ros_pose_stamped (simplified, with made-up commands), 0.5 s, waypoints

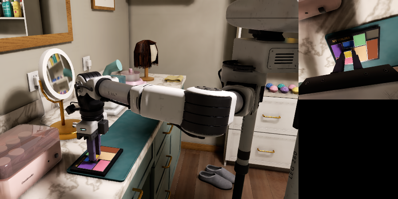R 705 25 43, 0 0 -100, -36 -93 0, 23. Camera 612 737 444, -10 -95 -30, -99 10 1
pose: {position: {x: 0.7051, y: 0.0249, z: 0.0430}, orientation: {x: 0.984, y: -0.181, z: -0.002, w: 0.001}}
gripper: {position: 0.0225}

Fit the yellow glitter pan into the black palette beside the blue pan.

pose: {position: {x: 0.7053, y: 0.0249, z: 0.0369}, orientation: {x: 0.984, y: -0.181, z: -0.002, w: 0.000}}
gripper: {position: 0.0195}
